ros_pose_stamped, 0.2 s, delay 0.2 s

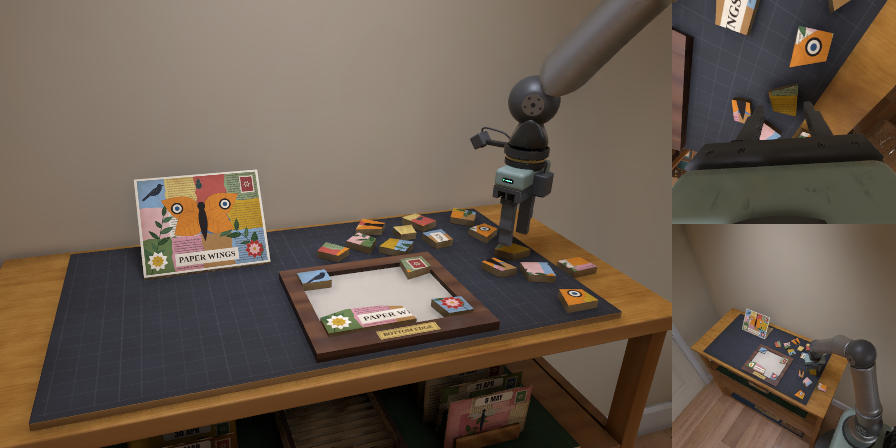R 383 -203 57, 0 0 -100, -85 -52 0, 56. Base. Camera 942 545 449, -28 -87 -40, -95 30 1
pose: {position: {x: 0.3833, y: -0.2030, z: 0.0566}, orientation: {x: -0.872, y: 0.489, z: 0.001, w: 0.002}}
gripper: {position: 0.0563}
base: {forward: 0.0000, left: 0.0000, turn_left: 0.000}

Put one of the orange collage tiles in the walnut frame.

pose: {position: {x: 0.3826, y: -0.2024, z: 0.0454}, orientation: {x: -0.872, y: 0.489, z: 0.001, w: 0.002}}
